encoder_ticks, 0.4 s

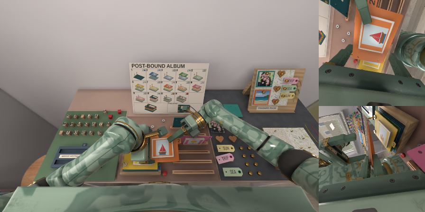R joints 30 31 -52 86 139 -93 23, 310 -48 950, -47 81 -34, 17 -30 -94, 9. L joints 14 18 -51 131 68 -128 19, 275 31 964, 17 -29 -94, -99 -3 -17, 94. Torso joints 446. Base. Head 0 54. Camera 107 0 1473, 58 0 -81, 0 -100 0
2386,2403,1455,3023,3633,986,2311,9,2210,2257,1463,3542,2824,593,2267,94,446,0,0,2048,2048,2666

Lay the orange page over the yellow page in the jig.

2386,2402,1455,3021,3635,985,2310,0,2206,2258,1458,3525,2797,624,2242,94,446,0,0,2048,2050,2666
